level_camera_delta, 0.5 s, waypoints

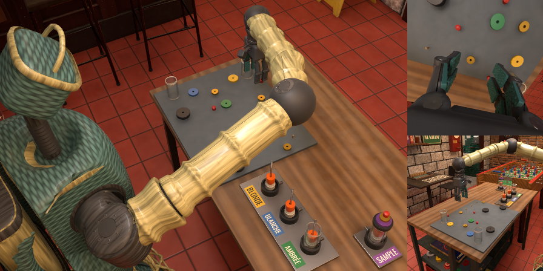R 108 1127 1257, -1 100 -1, -43 0 90, 63. Base. Camera 2124, -6 76 65, 100 7 0

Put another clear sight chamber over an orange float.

R477536644501500499500 B500500500
